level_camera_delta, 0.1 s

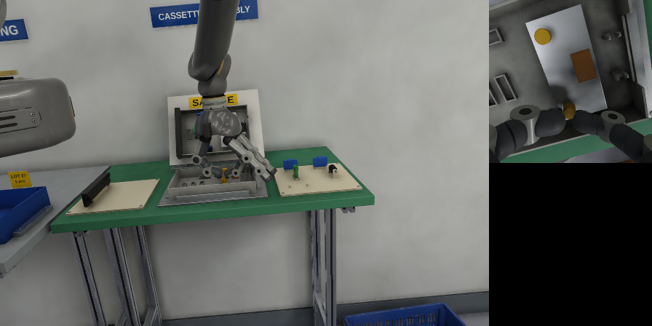R -78 300 834, 2 100 0, 95 -2 -32, 6, tips 0 -17 157, 30 119 162, 0 12 159, -30 124 157. Base. Camera 338, -3 31 95, 100 8 0

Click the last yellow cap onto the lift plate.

R500500500500500500494t500503499i500504496m500495498r500498502 B500500500
